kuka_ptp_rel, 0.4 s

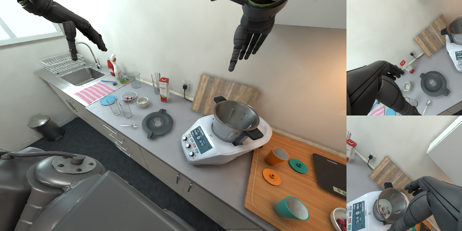R joints 153 2 -120 82 122 -68 66, 488 60 587, 0 0 -100, 100 0 0, 81, tips 13 -10 103, 18 89 104, 3 90 105, -11 90 102, -24 88 86. L joints 39 134 -20 104 132 -69 -2, 335 466 588, 0 -1 -100, -100 -2 0, 81, tips 13 10 103, 18 -89 104, 3 -90 105, -11 -90 102, -24 -88 86. Torso joints 943. Base. Head 30 45. Camera 123 43 705, 61 35 -71, 50 -87 0

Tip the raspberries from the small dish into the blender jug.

R: PTP_REL {A1 -0.19, A2 -0.11, A3 -0.04, A4 -0.30, A5 -0.01, A6 -0.03, A7 -0.16}
L: PTP_REL {A1 7.27, A2 -13.36, A3 -15.25, A4 -3.21, A5 -16.04, A6 0.85, A7 17.99}
